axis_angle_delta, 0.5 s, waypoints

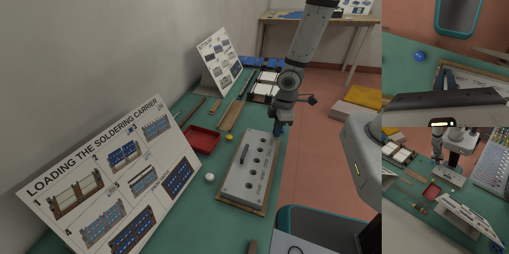R 375 -59 853, 1 0 -100, -26 96 0, 7. Base. Camera 451 613 1370, 30 -73 -61, -94 -33 -6

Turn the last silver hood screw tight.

position: 0.0 0.1 -0.5; rotation: 0.00 0.00 -1.00 5.0; gripper: 2.3
